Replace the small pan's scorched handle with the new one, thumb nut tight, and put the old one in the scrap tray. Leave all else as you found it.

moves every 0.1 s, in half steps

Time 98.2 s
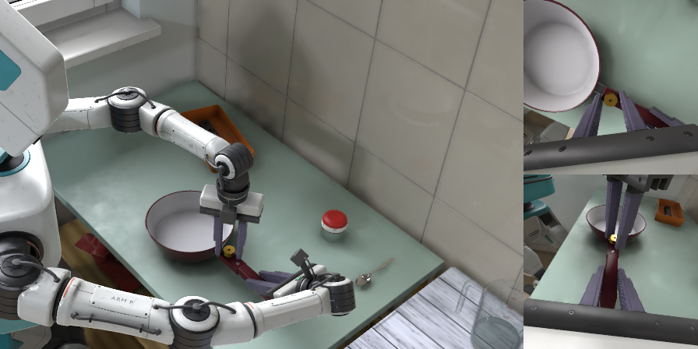C540 R523817533444556561574501567027e493767461 L508815551500600500600500492036e449753597

L500500500500390500500
L500500500500390500500
L500500500500388500500
L500500500500388500500
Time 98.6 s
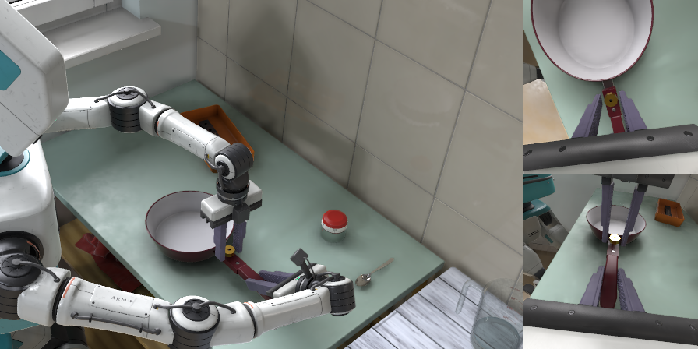C540 R523817533444556561574501567027e493767461 L508815551500600500573500569036e449753597

L500500500500390500500
L500500500500390500500
L500500500500388500500
L500500500500388500500
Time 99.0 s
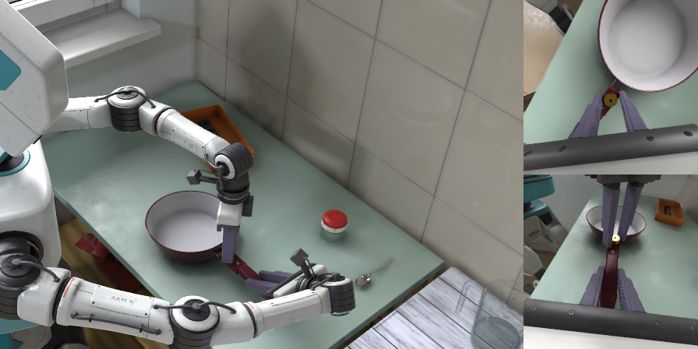C540 R523817533444556561574501567027e493767461 L508815551500600500498500600036e449753597

L500500500500390500500e499506502
L500500500500390500500
L500500500500388500500
L500500500500388500500
